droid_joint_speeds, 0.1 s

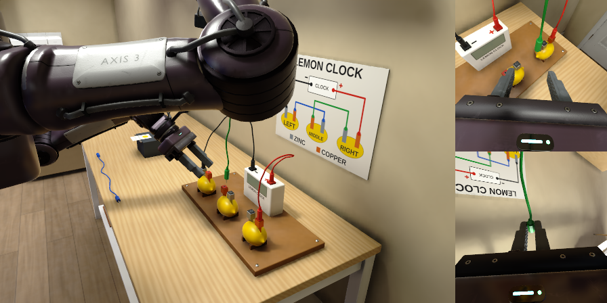R joints 96 49 -51 112 -73 -18 -60, 579 -102 580, 81 43 -40, -47 88 0, 11. L joints 23 15 -27 103 -65 -41 48, 512 -52 189, 38 -65 -66, -86 -51 0, 55. Torso joints 812. Base. Camera 41 -680 574, 61 69 -40, 75 -66 0

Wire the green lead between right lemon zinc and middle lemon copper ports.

[-0.01, 0.01, 0.00, 0.00, 0.01, 0.00, -0.01, 1.00, 0.21, -0.20, -0.21, -0.25, 0.13, -0.20, -0.06, 0.54, 0.000, 0.000, 0.000, 0.00]
